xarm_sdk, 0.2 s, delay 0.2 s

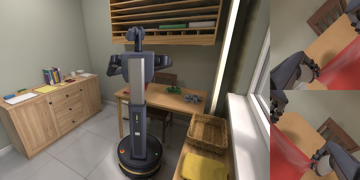R 583 -46 137, 3 0 -100, 98 -19 3, 0, tips 16 31 124, 21 47 125, 4 45 125, -13 47 122, -28 49 109. L 660 148 138, 3 -1 -100, -87 49 -3, 0, tips 16 -35 125, 22 -51 126, 4 -50 126, -12 -47 122, -28 -49 109. Base. Camera -1218 -146 788, 91 14 -39, 13 -99 -3
right.set_servo_cartesian([583.2, -46.3, 136.8, 178.5, -0.1, 78.9])
right.set_gripper_position(2)
right.move_thumb(15.9, 30.8, 123.8)
right.move_index(20.9, 47.1, 124.5)
right.move_middle(3.5, 45.0, 124.6)
right.move_ring(-12.6, 47.2, 121.8)
right.move_little(-27.6, 48.9, 109.3)
left.set_servo_cartesian([660.1, 148.4, 137.9, -178.3, 0.2, -119.3])
left.set_gripper_position(3)
left.move_thumb(15.6, -35.2, 125.4)
left.move_index(22.5, -50.8, 125.9)
left.move_middle(4.0, -50.2, 125.6)
left.move_ring(-12.2, -46.7, 121.8)
left.move_little(-28.1, -49.1, 109.3)
base.move(0.0, 0.0, 0.0)

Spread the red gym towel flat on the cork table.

right.set_servo_cartesian([551.0, -32.7, 172.2, 179.4, 0.1, 79.9])
right.set_gripper_position(0)
right.move_thumb(18.7, 59.8, 112.3)
right.move_index(18.8, 30.4, 116.0)
right.move_middle(5.1, 37.9, 121.1)
right.move_ring(-12.6, 47.7, 121.8)
right.move_little(-27.9, 48.4, 109.2)
left.set_servo_cartesian([628.8, 161.1, 172.8, -179.2, 0.3, -119.6])
left.set_gripper_position(0)
left.move_thumb(18.9, -70.6, 108.9)
left.move_index(18.6, -31.5, 116.7)
left.move_middle(4.8, -40.8, 120.5)
left.move_ring(-12.2, -46.6, 121.8)
left.move_little(-27.1, -49.7, 109.3)
